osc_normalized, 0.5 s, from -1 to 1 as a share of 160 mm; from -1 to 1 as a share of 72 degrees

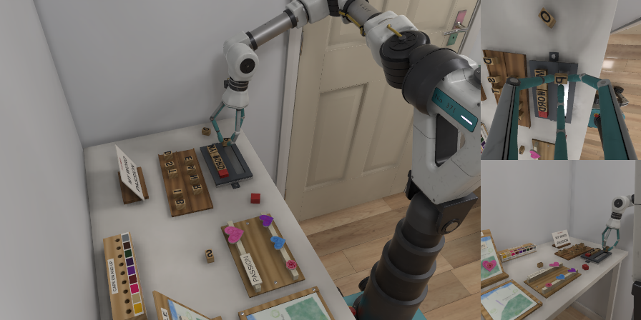R 378 -531 52, 18 1 -98, -89 43 -16, 22, tips 0 -20 199, 17 11 200, -9 6 200. Base. Camera 655 490 892, -23 -72 -66, -95 30 0

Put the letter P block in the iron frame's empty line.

[-0.030, -0.004, -0.051, 0.000, 0.020, 0.001, 0.92, 0.000, 0.000, 0.000, 0.000, 0.000, 0.000, 0.000, 0.000, 0.000, 0.000, 0.000, 0.000]
